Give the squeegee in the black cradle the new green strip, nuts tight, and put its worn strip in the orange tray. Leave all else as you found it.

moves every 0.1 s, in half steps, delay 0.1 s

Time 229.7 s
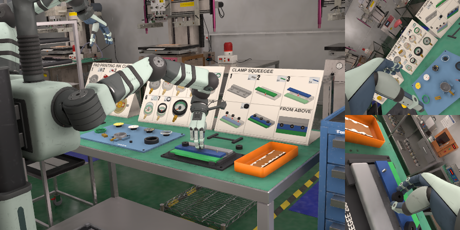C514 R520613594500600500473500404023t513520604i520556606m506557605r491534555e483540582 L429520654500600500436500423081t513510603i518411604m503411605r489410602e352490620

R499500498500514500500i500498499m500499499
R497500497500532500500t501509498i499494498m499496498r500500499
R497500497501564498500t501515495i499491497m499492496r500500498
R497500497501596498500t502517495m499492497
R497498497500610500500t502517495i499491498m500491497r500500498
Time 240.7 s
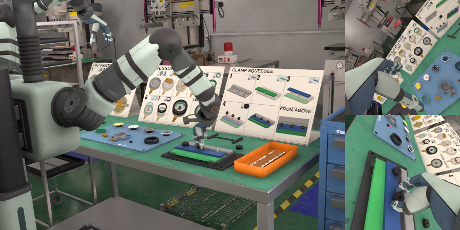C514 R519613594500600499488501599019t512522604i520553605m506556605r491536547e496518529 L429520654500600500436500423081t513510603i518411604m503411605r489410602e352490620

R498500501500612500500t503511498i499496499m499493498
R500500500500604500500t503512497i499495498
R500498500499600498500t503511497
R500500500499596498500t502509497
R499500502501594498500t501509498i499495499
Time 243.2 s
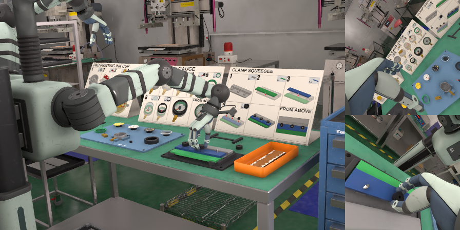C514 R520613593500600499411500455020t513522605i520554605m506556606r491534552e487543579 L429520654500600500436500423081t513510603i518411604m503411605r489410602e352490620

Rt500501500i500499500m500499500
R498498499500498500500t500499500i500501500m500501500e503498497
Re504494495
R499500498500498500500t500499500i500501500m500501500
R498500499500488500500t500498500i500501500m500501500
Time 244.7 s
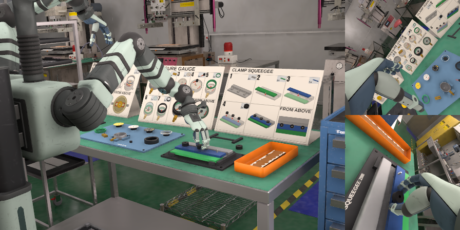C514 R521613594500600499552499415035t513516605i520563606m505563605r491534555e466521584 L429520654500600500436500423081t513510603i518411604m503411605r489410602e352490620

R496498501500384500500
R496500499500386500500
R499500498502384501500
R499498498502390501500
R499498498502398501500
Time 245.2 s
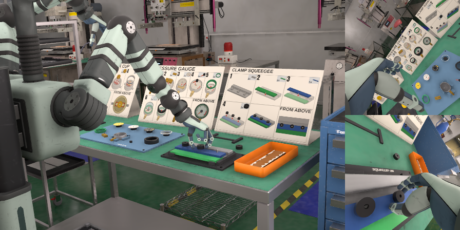C514 R520613594500600499600500506034t513516605i520563606m505563605r491534556e461507574 L429520655500600500436500423081t513510603i518411604m503411605r489410602e352490620

R499500496502402501500
R499500496502404501500
R501498496501402498500
R501498496500394500500
R501498496500386500500
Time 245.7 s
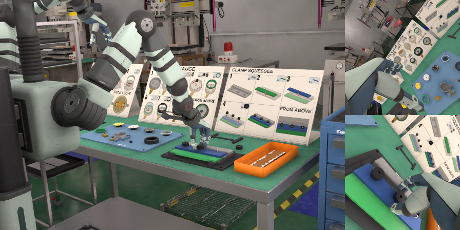C514 R519613594500600499555500583034t513516605i520563606m505563605r491534556e478504552 L429520654500600500436500423081t513510603i518411604m503411605r489410602e352490620

R501500496502384501500
R501500496500382500500
R501500496500382500500
R501498498500382500500
R501498498500384500500
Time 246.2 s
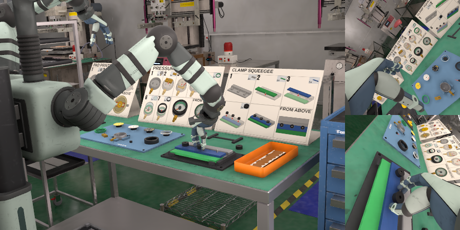C514 R520613594500600500452500588034t513516605i520563606m505563605r491534556e493516545 L430520654500600500436500423081t513510603i518411604m503411605r489410602e352490620

R499500498498384501500
R499500498498384501500
R501500498500384500500
R501498498500386500500
R499498498498384499500
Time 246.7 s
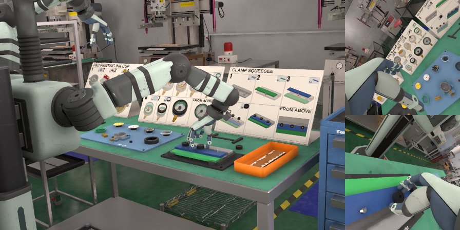C514 R520613594500600501400500498034t513516605i520563606m505563605r491534556e502537554 L430520654500600500436500423081t513510603i518411604m503411605r489410602e352490620

R498498499499386498500e475524566
R498498501498390499500e456492577
R496496501498416499500e455484566
R496496501500442500500e464488548
R498498499500456500500e468494541
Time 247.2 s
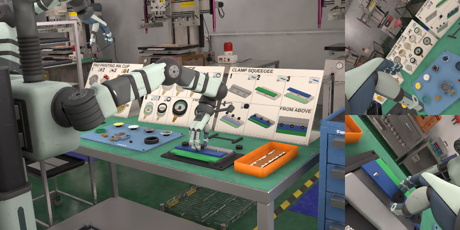C514 R520613594500600500442500418034t513516605i520563606m505563605r491534556e495542570 L429520655500600500436500423081t513510603i518411604m503411605r489410602e352490620

R499498498500458500500
R497500497500458500500e466508540
R496498499500468500500e464506540
hold
R497498497500496500500
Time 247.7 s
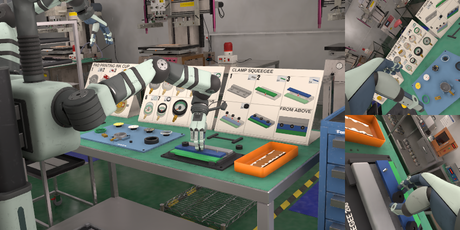C514 R521613595500600500473500404034t513516605i520563606m505563605r491534556e485541581 L429520655500600500436500423081t513510603i518411604m503411605r489410602e352490620

R497500495500500500500
hold
Rt500504500i500495500m500496500
Rt500505500i500494500m500495500e495496503
R497498495501502498500t500505500i500494500m500495500
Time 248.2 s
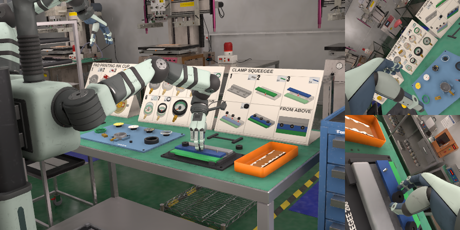C514 R520613594500600500473500404030t513518605i520560606m505561605r491534556e485541581 L429520654500600500436500423081t513510603i518411604m503411605r489410602e352490620

Rt499504500i500495500m500495500
Rt500501500i500498500m500499500e498496501
R499500498500502500500t500506499i499496499m500497499r500500499
R499500498500508500500t501512497i499494498m500495498r500500497
R499500498500522500500t501515495i499493497m500493497
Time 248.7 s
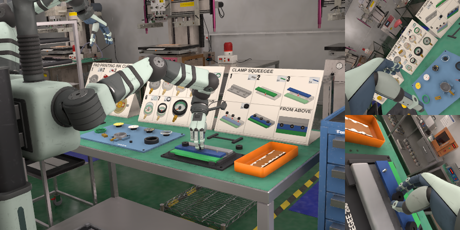C514 R521613594500600500472500404020t513522605i520554605m505557605r491534555e483540582 L429520654500600500436500423081t513510603i518411604m503411605r489410602e352490620

R497500497500548500500t501514496i499494498r500500498
R497500495500582500500t502514496i499493498m500492497r500500498
R495498495500604500500r500500498
R495498496501614498500r500500498
R495498496501616498500t502515496m500493498r500500498
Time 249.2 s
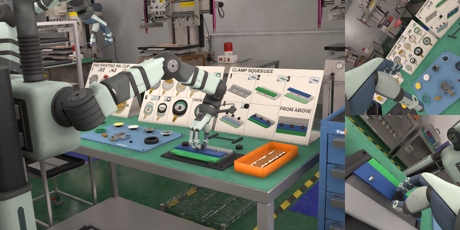C514 R520613594500600500418500442018t512523604i520553605m505556605r491534551e494537568 L430520654500600500436500423081t513510603i518411604m503411605r489410602e352490620

R495498496502616499500
R496498499502616501500r500501498
R496498499500618500500
R496500501500618500500
R496500501501616498500r500501498e489452420
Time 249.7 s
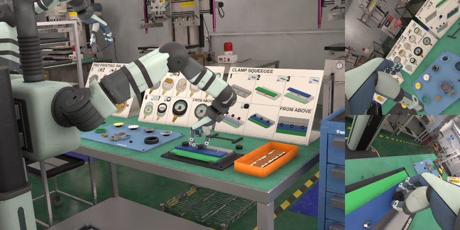C514 R520613594500600499411500546018t512523604i520553605m505556605r491535549e500529547 L430520654500600500436500423081t513510603i518411604m503411605r489410602e352490620

R496498501501616498500
R496498501500616500500
R498500501500616500500
R498500501501616498500t504514496i499494499
R498498501499614498500
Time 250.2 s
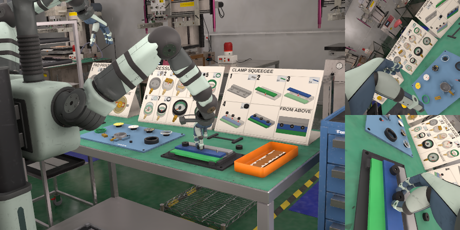C514 R520613594500600500499500600018t512523604i520553605m505556605r491536547e495517528 L430520654500600500436500423081t513510603i518411604m503411605r489410602e352490620

R498500501498608499500
R499500502500602500500t503512497i499494498
R500500500501596498500t503511497i499495498m500494498
R498500499499594498500t503510497
R498500499498596499500t502509498i499495499m499495498
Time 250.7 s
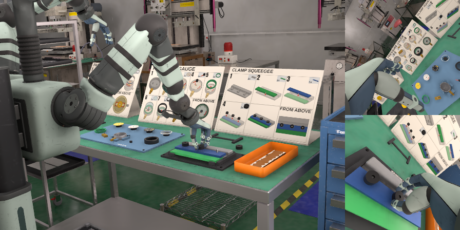C514 R520613594500600500582500558018t514524604i521554605m505556605r491536547e486508539 L430520654500600500436500423081t513510603i518411604m503411605r489410602e352490620

R500500500500600500500t501510498m499494498
R502500501501604498500t501512497i498493498m500493498
R502498499499612498500m500494498
R502498499500616500500t501511497i499495498m500495498
R501500498501618498500t502510497
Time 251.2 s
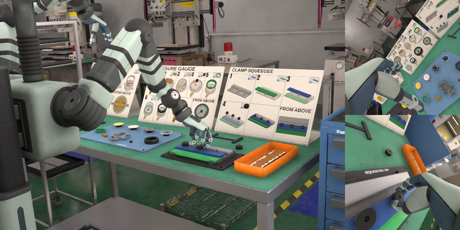C514 R520613594501600499594499466018t513523604i520553605m505556605r491536547e475510567 L429520655500600500436500423081t513510603i518411604m503411605r489410602e352490620

R501498496501618498500i499497499m500496498
R500498494500616500500
R498500493500618500500m500494498
R496500493500618500500t504511497i499497499m499492497e505588549
R493500494500616500500t503513496m499491497
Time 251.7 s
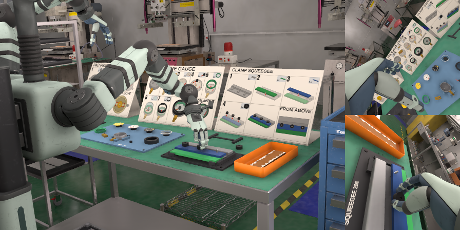C514 R521614594501600499512499401017t513524604i520552605m505557605r491536547e477528582 L430520655500600500436500423081t513510603i518411604m503411605r489410602e352490620

R495498496502616501500t503515496i499496499e513586527
R492498498502616501500t505515496e532560497
R490500497501616502500t503512496m500489496e554524463
R490498497501598502500t503512497e558504450
R491496502501554502500e534500468
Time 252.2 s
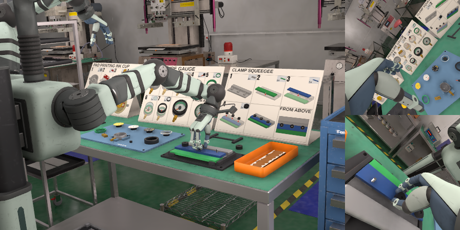C514 R521614592501600499419500442013t514527603i519549604m506557605r491536547e483544583 L430520654500600500436500424081t513510603i518411604m503411605r489410602e352490620

R492496506501518502500t500508497i500501500m498491497
Rt498504499i501503501m498493498
Rt498501500i501505502m498494499
Rt499501500i500503501m499496499
Rt500501499i499498499m500499499
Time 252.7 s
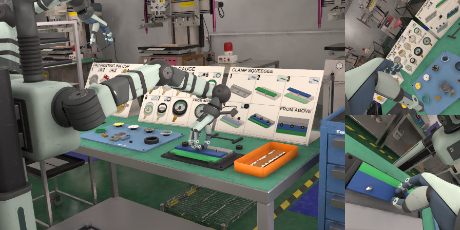C514 R521614593500600498410500456014t517527604i520551605m505557606r491536547e488543579 L430520654500600500436500423081t513510603i518411604m503411605r489410602e352490621

R495498503m501500499e501494496
Rt498501500i499497499m501501500e504492493
Rt497500500i499498499
Rm500501500
R495496503t497497500i499501499m500504500
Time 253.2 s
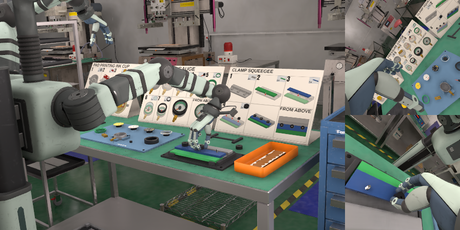C514 R521614593500600498410500456016t518526604i520552605m506559606r491536547e488542578 L430520654500600500436500423081t513510603i518411604m503411605r489410602e352490620

R495492503t495490500i500509500m500507500r500499503
R495484503t494484500i500516500m500509500r500499504
R496474499t495486500i500517500r500499504
R502472499500486500500t498493501i500508501m499503500r500499505
R517476507500458500500t500499501i500501501m499500500r500499504
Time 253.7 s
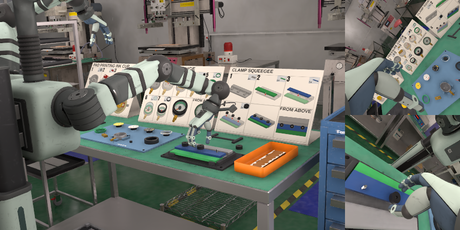C514 R521610594500600499411500454045t512511604i520569605m506568606r491535551e487540578 L429520655500600500436500423081t513510603i518411604m503411605r489410602e352490620

R531482515500430500500r500499503
R540490521500406500500i500498500
R545496525500390500500r500500501
R547498526500386500500
R547496526502384499500
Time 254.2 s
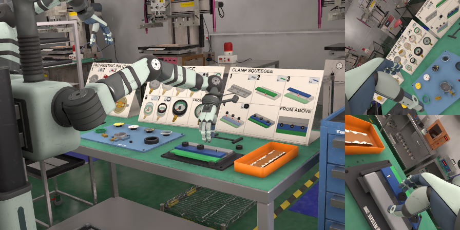C514 R531607599500600499469499405044t512511605i520568605m505568606r491534555e478540586 L429520655500600500436500423081t513510603i518411604m503411605r489410602e352490620

R547498524502384499500
R548498522500384500500
R548498522500384500500
R548498522502386499500
R548498522502386499500
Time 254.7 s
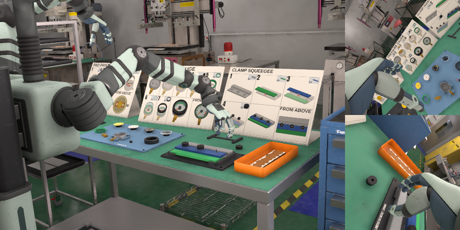C514 R544607606500600499569500428044t512511605i520568605m505568606r491534555e467531590 L429520654500600500436500423081t513510603i518411604m503411605r489410602e352490620

R548502522500384500500
R547508519500384500500
R539520515502384501500
R527532508502386501500
R516538500502390499500
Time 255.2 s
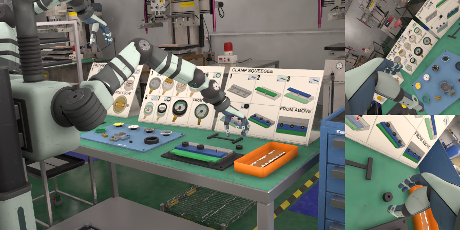C514 R555610612499600499597501526044t512511605i520568605m505568606r491534555e472526583 L429520654500600500436500423081t513510603i518411604m503411605r489410602e352490620

R507532496504406499500
R504522495504430499500
R499510496502464501500
hold
hold
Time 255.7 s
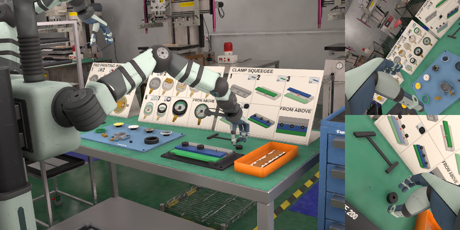C514 R557617611500600500563500578044t512511605i520568605m505568606r491534555e488531573 L430520654500600500436500423081t513510603i518411604m503411605r489410602e352490620

hold
hold
hold
R500498500
hold
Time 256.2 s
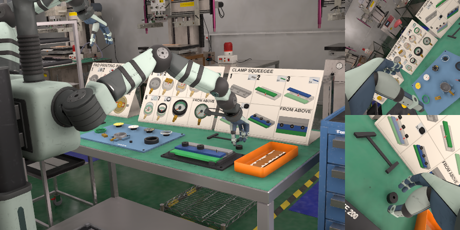C514 R557617611500600500563500578044t512511605i520568605m505568606r491534555e488532573 L430520654500600500436500423081t513510603i518411604m503411605r489410602e352490620

hold
R496510501i500499500m500498500
R496522501t500504500i500495500m500495500
R496524501t500508500i500492500m500492500
R498518499t500510500i500490500m500490500
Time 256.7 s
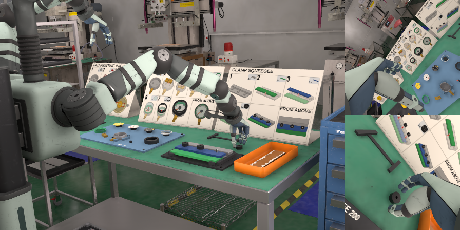C514 R557620612500600500563500578039t513513605i520565605m505565606r491534555e489533573 L429520654500600500436500423081t513510603i518411604m503411605r489410602e352490620

R498508499i500495500m500494500
R498502499t500505500i500495500m500495500
Rt500502499i500499499m500498499
Rt501508498i500496499m500495498r500500499
Rt501513496i499494498m500493497r500500497
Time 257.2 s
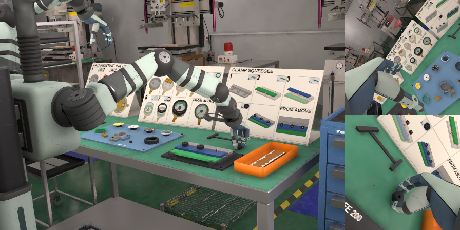C514 R557622612500600500563500578022t513522605i520556605m505556605r491534555e489535573 L429520654500600500436500423081t513510603i518411604m503411605r489410602e352490620

Rt501510497i500495499m500495498
R498494499t500510497i499495499m500494498r500500498
R498488499t500511497r500500498
R498476499r500500498
R498468499r500500498
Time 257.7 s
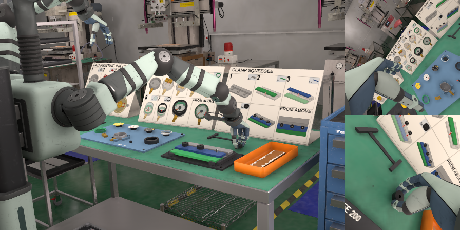C514 R557620612500600500563500577019t513524604i520555605m505556605r491534551e489534573 L430520654500600500436500423081t513510603i518411604m503411605r489410602e352490620

R496476499r500501498
R496490499
Rr500501498
hold
hold
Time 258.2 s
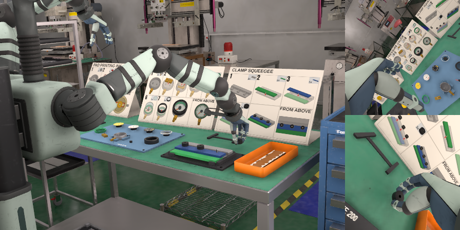C514 R557617612500600500563500577019t513523604i519555605m505556605r491535549e488532573 L429520654500600500436500423081t513510603i518411604m503411605r489410602e352490620

Rr500501499e507498491
Re513488475
R499498498e519486462
Re522488458
Re522492458
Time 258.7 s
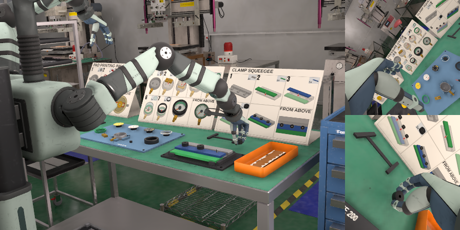C514 R557617612500600500563500578019t513524604i519555605m505556605r491536547e490529568 L429520654500600500436500423081t513510603i518411604m503411605r489410602e352490620

Re522496458
Re522500458
Re521504460
Re523510463
R498500499e523514461
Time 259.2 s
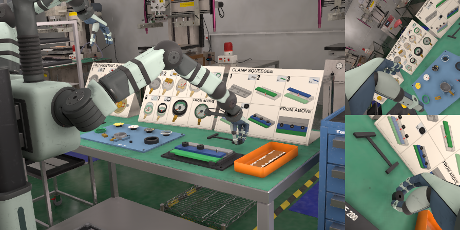C514 R557617612500600500563500578019t513524604i519555605m505556605r491536547e496528556 L430520654500600500436500423081t513510603i518411604m503411605r489410602e352490620

Re523518463
Re520520466
Re519524468
Re519526470
R496498499500502500500e518528474
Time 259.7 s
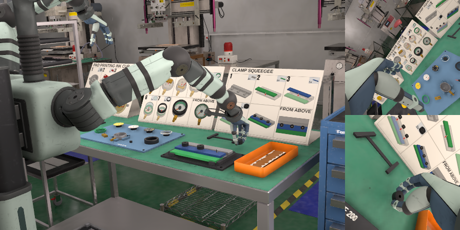C514 R557617612500600500563500578019t513524604i519555605m505556605r491536547e502532546 L430520654500600500436500423081t513510603i518411604m503411605r489410602e352490620

Re515530475
Re515534477
R498492499500490500500t501510497i500494498e512530478
R497476497500462500500
R491462489500434500500
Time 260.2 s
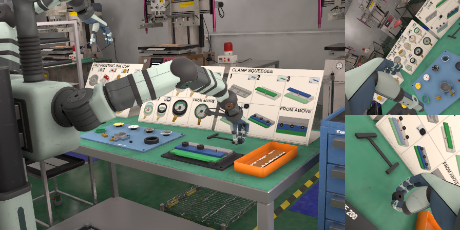C514 R557616612500600500558500581019t513523604i520554605m505555605r491536547e506539538 L430520654500600500436500423081t513510603i518411604m503411605r489410602e352490620

R477454471502408501500
R462460452502390501500t501512497
R450476440500384500500t501514496i499494498m500493498
R447490437500384500500t501516495i498493498m500492497
R450496440500384500500
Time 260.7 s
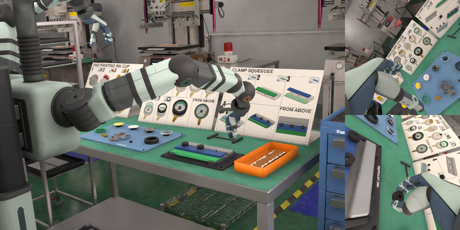C514 R549607601500600500471500596018t513523604i520554604m505555605r491536547e506537534 L430520654500600500436500423081t513510603i518411604m503411605r489410602e352490620

R455498446500384500500t502516495i498492498
R457498453498384499500
R462500458498384499500
R467500464498384499500
R471500469498384499500e481502569
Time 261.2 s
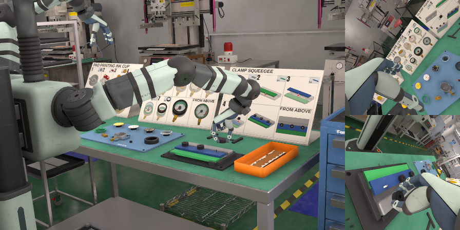C514 R539607588500600501402500520018t513524604i519554605m505555605r491536547e505539545 L430520654500600500436500423081t513510603i518411604m503411605r489410602e352490620

R476500475498384499500e474494572
R480502482498384499500e465488573
R484502489498384499500
R491502495498392499500
R494502498498406499500e454508574
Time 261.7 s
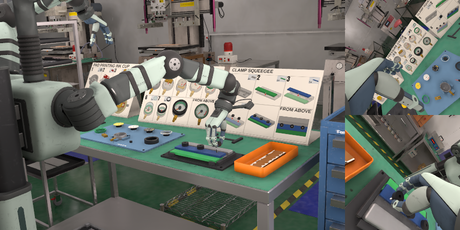C514 R534608583500600501436501423018t513524604i519554605m505555605r491536547e496536564 L430520654500600500436500423081t513510603i518411604m503411605r489410602e352490620

R494500500498428499500
R494504498499462502500
R495506496
R497504495t501512497i500493498m499493498
Rt500510498i500494498m499494498
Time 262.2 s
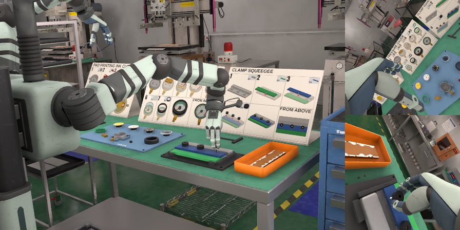C514 R534610583500600500474500403018t513523604i519554605m505555605r491536547e488538577 L429520654500600500436500423081t513510603i518411604m503411605r489410602e352490620

hold
Rm500495498
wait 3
R497498497
hold
hold
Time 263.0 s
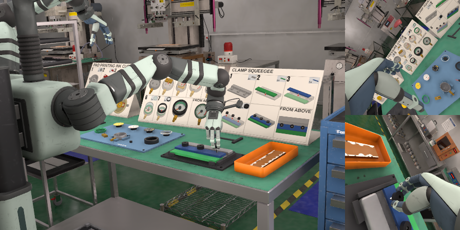C514 R534610583500600500474500404019t512523604i520553604m505555605r491536547e488538577 L429520654500600500436500423081t513510603i518411604m503411605r489410602e352490620

R499502498
R499506496501500498500
R499508496
R497508497
R496506499
R496506499
